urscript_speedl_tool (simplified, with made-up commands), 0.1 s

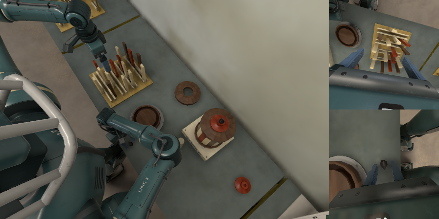R -153 862 179, 30 91 -29, -69 0 -72, 37. L -248 600 464, 0 100 0, -59 0 81, 110. Base. Camera 871, 2 93 38, 100 -2 0

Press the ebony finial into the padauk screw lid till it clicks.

right: speedl(in_tool([0.000, 0.001, 0.000, 0.07, -0.01, 0.03]), a=5)
right: rq_move(170)
left: speedl(in_tool([0.000, 0.000, 0.000, 0.00, 0.00, 0.00]), a=5)
left: rq_move(0)
set_base([0.000, 0.000, 0.00])
